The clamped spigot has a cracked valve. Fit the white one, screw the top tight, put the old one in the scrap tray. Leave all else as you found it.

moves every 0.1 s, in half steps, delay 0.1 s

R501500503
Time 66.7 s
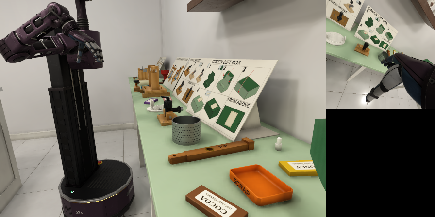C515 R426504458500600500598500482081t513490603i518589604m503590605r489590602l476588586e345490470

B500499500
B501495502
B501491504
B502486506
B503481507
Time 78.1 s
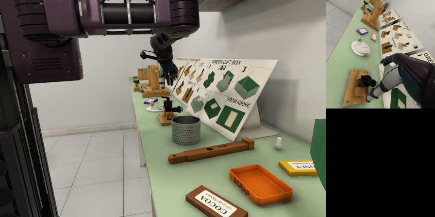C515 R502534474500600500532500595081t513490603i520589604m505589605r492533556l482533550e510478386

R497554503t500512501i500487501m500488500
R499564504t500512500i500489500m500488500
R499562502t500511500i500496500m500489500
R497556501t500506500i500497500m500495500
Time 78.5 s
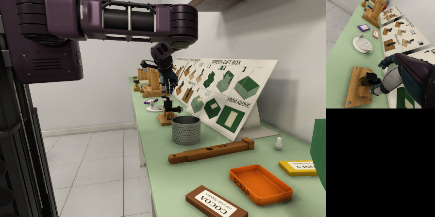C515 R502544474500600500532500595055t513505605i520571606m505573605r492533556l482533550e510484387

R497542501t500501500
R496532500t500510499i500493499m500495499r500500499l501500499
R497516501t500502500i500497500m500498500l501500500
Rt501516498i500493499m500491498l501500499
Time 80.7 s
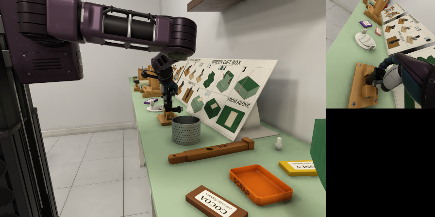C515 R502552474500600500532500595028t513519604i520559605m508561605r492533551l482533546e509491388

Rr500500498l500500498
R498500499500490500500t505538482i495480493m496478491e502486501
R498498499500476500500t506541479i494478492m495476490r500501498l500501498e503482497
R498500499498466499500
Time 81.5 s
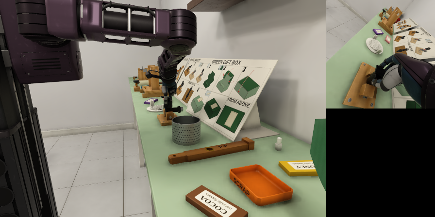C515 R501552474499600500503500600025t516520604i518557605m498558604r492534547l482535543e509487388

R501498498501458498500t500539479i500477491m506479490r499501500
R501498498500458500500
R501498498500460500500t495538480
R498498499500460500500
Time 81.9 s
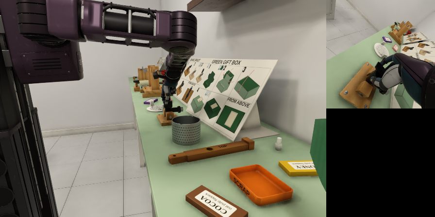C515 R502552474500600500475500597021t522523603i524557605m499557604r491535547l482535543e509488388

R498498499500462500500t492536481m506479490r500501499
R500498500500474500500t491535481i492482492m506477488
R501498503498488499500
R501498503498496499500t490534481i492484493m500475488
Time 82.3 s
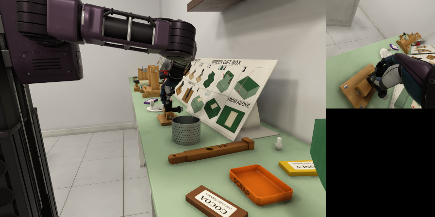C515 R501553473500600501456499590020t522525603i524553604m504561605r491536547l482535542e508493389

Rm501474487
R505498504
R501502503t492534481m503473486
Rt502535480m499478490
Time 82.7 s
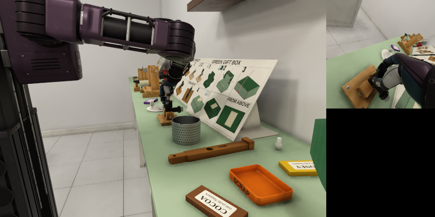C515 R500553473499600500455500589019t516525603i518552604m507560605r491536547l482535542e508493390

R509500506
hold
Rt503535481i499486494
Rt500518494i500493498m497490497
Rt499500500i499500500m500500501
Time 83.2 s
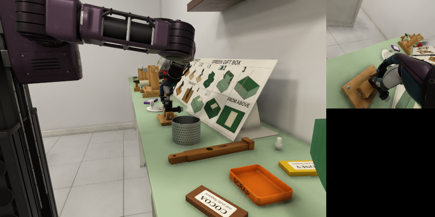C515 R500553473499600500454500589018t517525603i518552604m509559604r491536547l482535542e508493390

Rt499498500i499502500m500502500
Rt499496500i499504500m501504500
Rt498490500i500510500m500509499r500499502l500499502
Rt496488501i500513501m499510500r500499503
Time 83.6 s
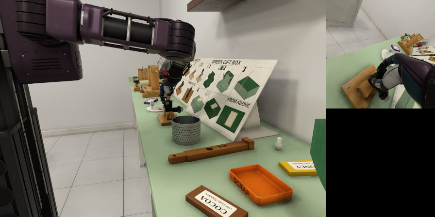C515 R500553473500600500454500589026t517521603i519556604m509563605r491536547l482535542e508493390

Rt496490501i501513501m497504500r500498506l501498505
Rt497497501i501506501m497498501r500500504
R493482497500502500500i501500500m498496500r500500502l500500502
R488458493500504500500r500500502l500500501
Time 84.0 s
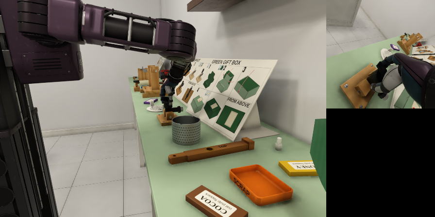C515 R501553473500600500455500589045t513511604i520569605m506568605r491534552l482533547e508493390

R483454478500508500500l500500501
R476472458500510500500
R491490442500514500500r500500502l500500501
R517498440500514500500l500500501e508484441
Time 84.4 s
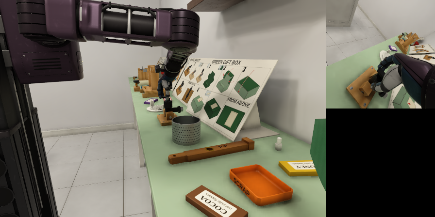C515 R498546468500600500460500592044t513512605i520568605m506568605r492534553l482533548e510488384

R547500452498516499500i500495500l500500501e505492455
R570502476498516499500i498494500m500484499l501500501e502498479
R574502514500518500500m497479499l501500501
R554502554499518502500i499502500m497485498
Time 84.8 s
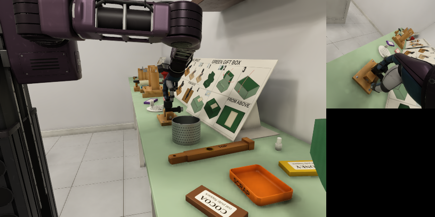C515 R506545461500600500469500595042t513512605i520564605m507568605r492534555l482533549e511486376

R513502572498518499500m498492499
R476502572499518497500m498498499
R442500548501516498500m499504501
R424498517500516500500i501504501m500507502e498464521
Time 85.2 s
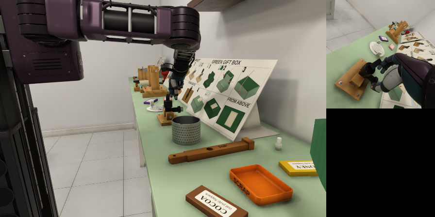C515 R508546473500600500480500598036t513512605i519563605m504558604r492534555l482533550e510486385

R428498482500516500500
R444498452500516500500i501502501m501504501
R476498435500514500500i501500500
R510498431500514500500
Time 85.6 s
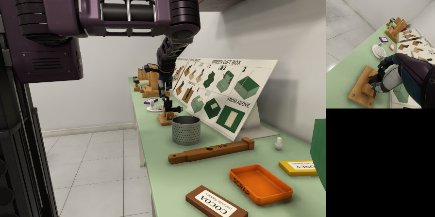C515 R496545469500600500491500600043t513512605i520568606m505568606r492534555l482533550e510480385

R541500450500516500500i500499499m500497499
R563500477499516502500
R564500517497516501500m499496499
R551500550498516499500e497498546
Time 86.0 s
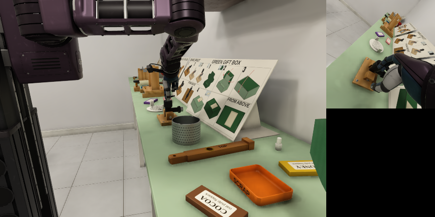C515 R504545461500600501500499600041t513512605i520566605m506566605r492534555l482533550e512479375

R518502569498516499500e494500564
R482500572500516500500e492500570
R448498555500516500500m500502501e492504553
R427498527500516500500
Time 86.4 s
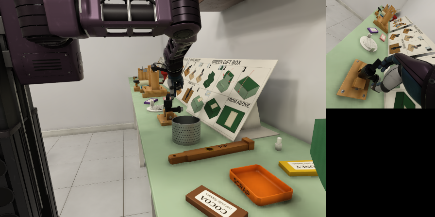C515 R507545472499600500511500599040t513512605i520565605m505564605r492534555l482533550e510479385

R424498491501516498500m500502500
R437496458501516498500
R469498436500516500500
R504500431500516500500m500498500
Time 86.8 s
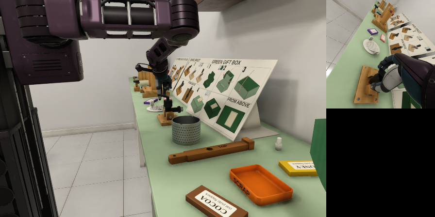C515 R494545470500600500522500598043t513512605i520567605m505569606r492534555l482533550e510481387

R536500448500516500500
R560500472500516500500m500495499
R565500511499516502500m499496499e500490500
R558502544497516501500e497492535
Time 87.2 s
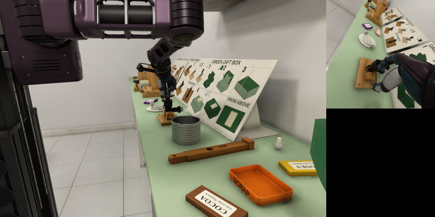C515 R501545461500600501532499595041t513512605i520567605m506565605r492534555l482533550e511482376

R525500568498516499500e492496568
R490500575498516499500m500502501
R453498559501516498500m500502501
R430496535501516498500m500502501
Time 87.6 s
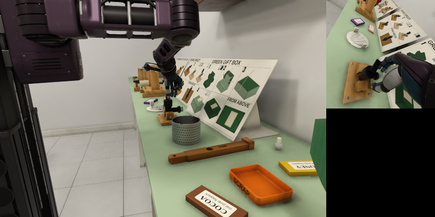C515 R505545473499600499542501591040t513512605i520565605m505564605r492534555l482533550e510481386

R429498504501514498500
R443498482500510500500m500501500
R490500481500506500500
R544502498
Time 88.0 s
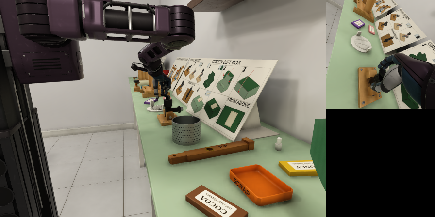C515 R494545473500600500550500587043t513512605i520567605m505568606r492534555l482533550e509484392

R561508509500502500500m500497499e501494496
R538516508e499504502
R509524504e499510504
R497530501e497524501
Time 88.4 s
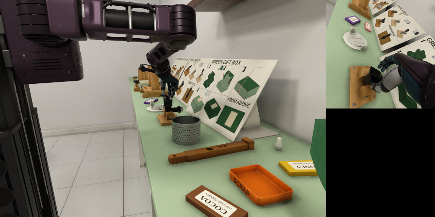C515 R502547474500600500551500586041t513512605i520567605m505566605r492534555l482533550e509484391

R497524501e498520499
R497514501e498514499
Rm500501500
hold
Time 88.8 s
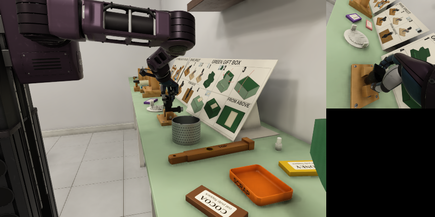C515 R502551474500600500551500586041t513512605i520567605m505566605r492534555l482533550e509487391

hold
Rt500505500i500495500m500496500
hold
Rt500505500i500495500m500495500
Rt500505500i500495500m500496500
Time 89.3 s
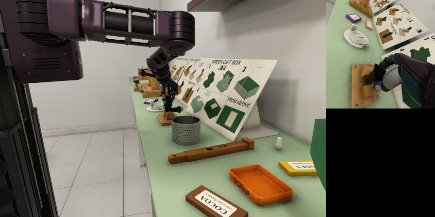C515 R502551474500600500551500586034t513516605i520563605m505563605r492534555l482533550e509488391

Rt500505500i500501500m500496500
Rt500501500i499500500m500499500
Rt500509498i499496499m500497499r500500499l500500499
Rt501517495i499491498m500493497r500500497l500500498
R498498499500496500500t501515496i499492499m500493498
R500498500500484500500t501515496i499492499m500492498l501500498
R499498502500472500500r500500498l501501498
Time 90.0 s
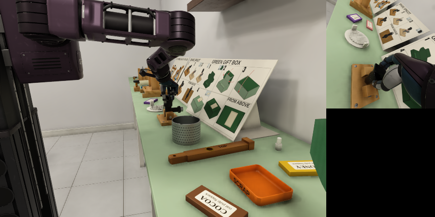C515 R502551474500600500549500587030t513519604i520562605m505561605r492534553l482533548e509488391

R499498502500466500500r500500498
R497498501500464500500t499517495i499491498m500492497r500500498l500500498
R497498501500462500500t499518495r500500498l500500498
R498498499500462500500r500500498e502474501
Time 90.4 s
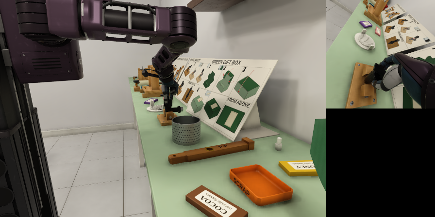C515 R502551474500600500528500596029t514519604i520561605m505560605r492534551l482533546e509485389

R498496499500464500500i499491498r500500498l500500498
R497496501500464500500t500519495m499491497r500501498l500501499
R497496501500464500500t500520494i499490498m499490497l500501499
R497496501500464500500
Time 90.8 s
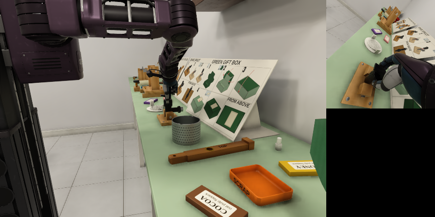C515 R502551474500600500504500600029t513519604i520561605m505560605r492535548l482534544e509481390

R498492499500466500500m500490497r500501499l500501499
R497482501500470500500
R498468499
R494460500
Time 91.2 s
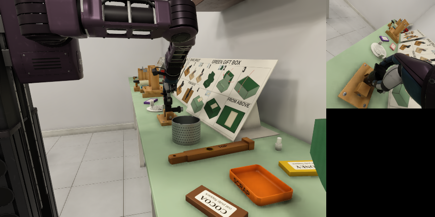C515 R502549474499600500482500598029t513519604i520561605m505561605r492536547l482535543e510481390

R480466496500506500500e500460500
R464482494498514499500e498458506
R438504488498526499500e499482504
R420524485498534499500e503524499
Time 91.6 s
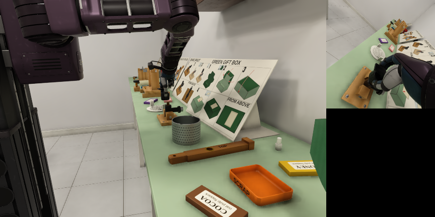C515 R498543473500600500488500599029t513519604i520561605m505561605r492536547l482535543e510475389

R414544483500536500500
R422558486502534501500
R443574492502526501500
R467580498502516501500
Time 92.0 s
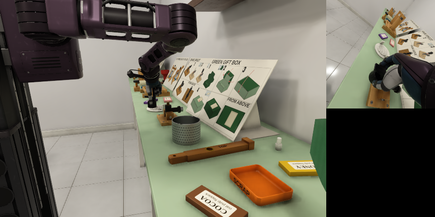C515 R483553470500600500510500599029t513519604i520561605m505561605r492536547l482535543e509484389

R486574499e489558506
R494562500e490544504
R498542499e492528503
R500528500
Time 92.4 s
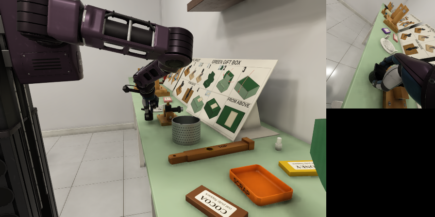C515 R480566470499600500515500599029t513519604i520561605m505561605r492536547l482535543e507497390

R500514500
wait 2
Rt501514497i499493499m500492498
Rt500504500i500498500m500498500
Rt500499500i500501500m500501500
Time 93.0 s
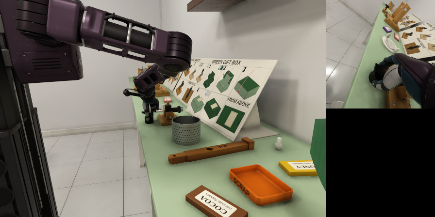C515 R480569469499600500515500599029t513519604i520561605m505561605r492536547l482535543e506500390

Rt500497500i500503500m500503500
Rt500497500i500504500m500504500
hold
Rt500498500i500501500m500501500r500500501l500500501
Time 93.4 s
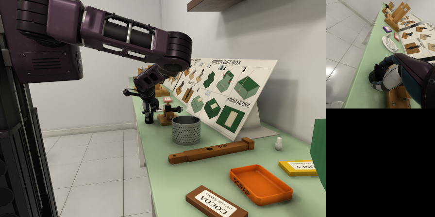C515 R480569469499600500515500599036t512516604i520564605m505564605r492536547l482535543e506500390

R497500501t500498500l500499503
R497496501r500498505l501497504
R497480501r500499504l501498504
R500458500l500500502
R506436502r500500502l500500501
